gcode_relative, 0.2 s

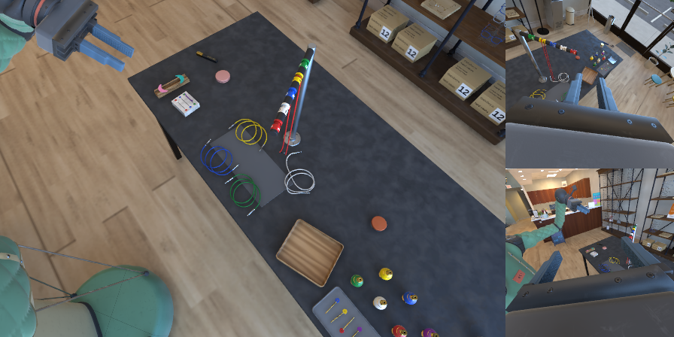R 448 -343 726, 38 92 -7, 92 -38 10, 110. L 626 136 705, 58 -64 -50, -73 -68 3, 28. Camera 613 -362 1118, 23 38 -90, 86 -51 0

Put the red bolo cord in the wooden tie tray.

T2 G91 G1 X40.0 Y-2.6 Z-25.1 A2.3 B2.1 C1.1 S28.0
